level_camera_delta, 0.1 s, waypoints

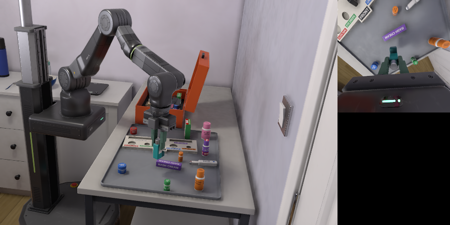R -3 555 1047, 1 100 0, 81 -1 -59, 25. Camera 1511, 2 38 92, 100 -6 0

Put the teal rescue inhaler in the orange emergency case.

R500460560500492500496
